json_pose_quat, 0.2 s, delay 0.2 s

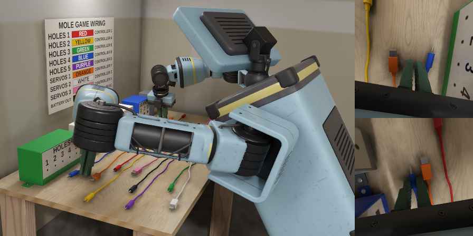R 634 -325 14, 4 -29 -96, -99 -15 0, 12. L 537 277 16, 1 30 -95, 100 3 2, 7. Base. Camera -160 1042 506, 45 -84 -30, -87 -48 6
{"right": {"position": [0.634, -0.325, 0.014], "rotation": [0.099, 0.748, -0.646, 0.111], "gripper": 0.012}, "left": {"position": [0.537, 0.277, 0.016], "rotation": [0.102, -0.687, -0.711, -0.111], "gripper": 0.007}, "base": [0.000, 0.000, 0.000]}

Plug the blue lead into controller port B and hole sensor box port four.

{"right": {"position": [0.634, -0.325, 0.013], "rotation": [0.098, 0.749, -0.646, 0.111], "gripper": 0.000}, "left": {"position": [0.538, 0.277, 0.018], "rotation": [0.102, -0.688, -0.710, -0.110], "gripper": 0.000}}
